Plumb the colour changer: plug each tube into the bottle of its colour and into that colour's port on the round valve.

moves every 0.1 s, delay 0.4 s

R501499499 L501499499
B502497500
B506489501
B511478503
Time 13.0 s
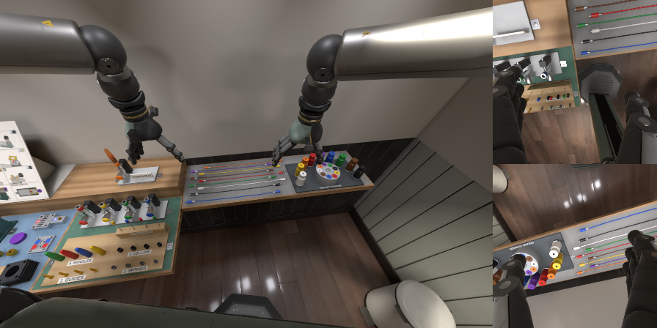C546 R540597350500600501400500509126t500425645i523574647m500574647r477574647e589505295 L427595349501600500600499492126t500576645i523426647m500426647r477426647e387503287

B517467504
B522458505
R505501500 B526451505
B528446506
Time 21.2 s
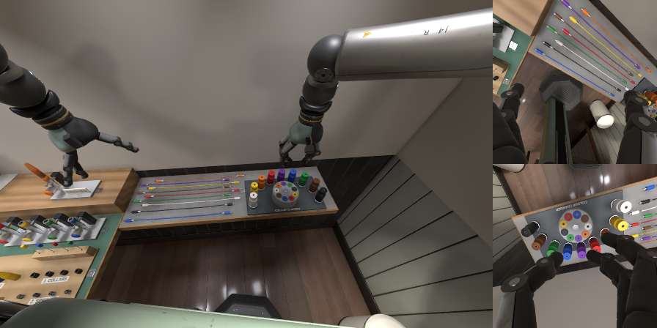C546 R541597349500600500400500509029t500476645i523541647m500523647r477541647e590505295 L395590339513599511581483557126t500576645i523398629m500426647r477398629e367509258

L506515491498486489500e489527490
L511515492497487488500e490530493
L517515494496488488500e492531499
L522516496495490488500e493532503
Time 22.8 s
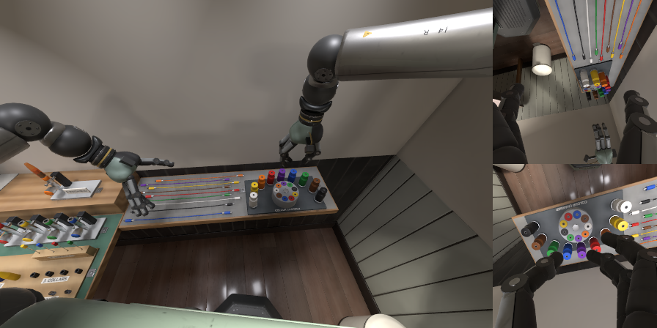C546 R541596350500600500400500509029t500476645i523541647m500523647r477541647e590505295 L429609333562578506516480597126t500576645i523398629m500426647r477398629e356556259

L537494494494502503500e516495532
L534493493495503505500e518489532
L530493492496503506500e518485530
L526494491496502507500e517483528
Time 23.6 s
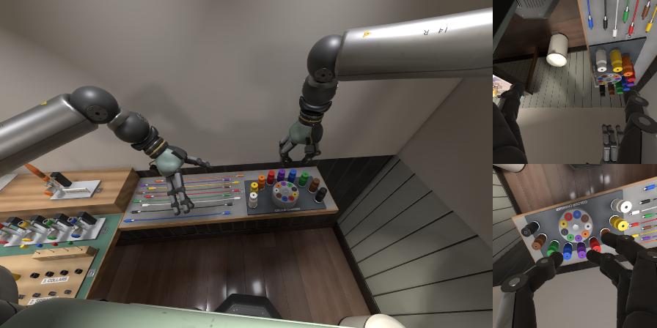C546 R541597349500600500400500509029t500476645i523541647m500523647r477541647e590505295 L464606329558580485523501597126t500576645i523398629m500426647r477398629e368554287

L506497496500498511500e518473514
L502498498500497512500e518474513
L498499499501496512500e517473509
L496498501502495511500e515472505
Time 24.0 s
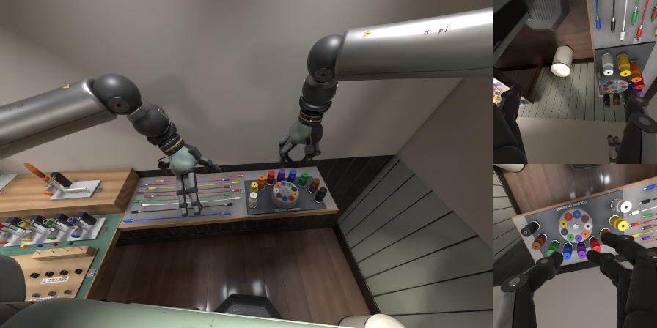C546 R540596349500600500400500509029t500476645i523541647m500523647r477541647e590505294 L470604327547586482523507597126t500576645i523398629m500426647r477398629e375544296

L494497502502495510500e514474503
L492497502503495510500e514475502
L491497502503494510500e513477501
L490497503503494509500e511478499
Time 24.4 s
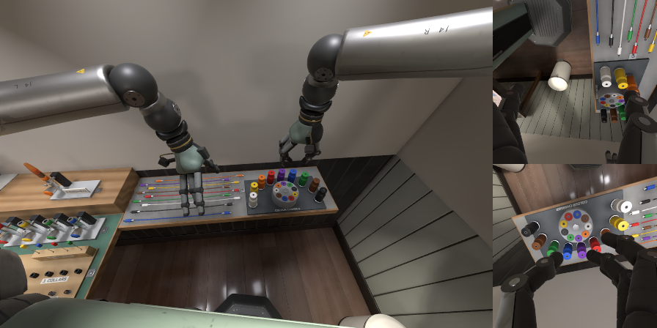C546 R540596349500600500400500509029t500476645i523541647m500523647r477541647e589505294 L471604326532593484517511598126t500576645i523398629m500426647r477398629e382532301

L489497504503494508500e512481499
L490496504503495508500e511482499
L490496504503495507500e510483498
L491496503503495506500e508485497
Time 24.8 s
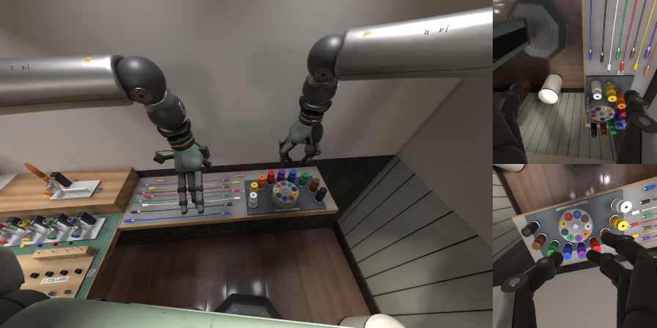C546 R540596349500600500400500509029t500476645i523541647m500523647r477541647e589505294 L467603328519598490507509599126t500576645i523398629m500426647r477398629e388522301

L492496502503496505500e507488498
L493496502502496504500e506490498
L494497502502497503500e506492499
L496497501501498503500e505495500
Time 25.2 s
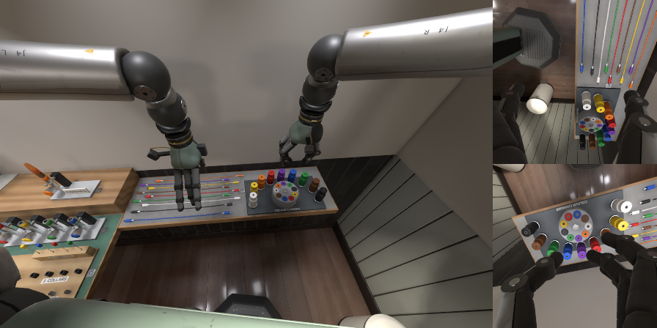C546 R540596349500600500400500509029t500476645i523541647m500523647r477541647e589505294 L461602331507600496497504600126t500576645i523398629m500426647r477398629e391513299

L497498500501499502500e504496500
hold
hold
L500499498
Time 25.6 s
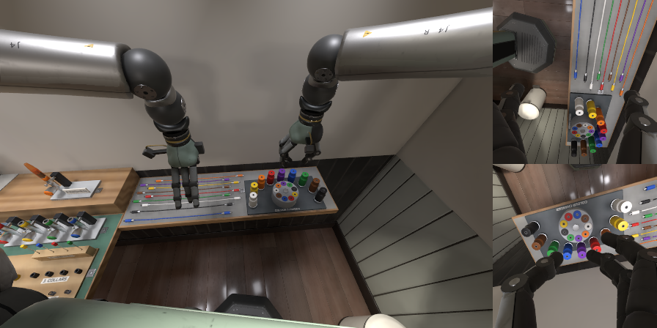C546 R540596349500600500400500509029t500476645i523541647m500523647r477541647e589505295 L458601332501600499492501600126t500576645i523398629m500426647r477398629e393509298

hold
hold
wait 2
L501498498
hold
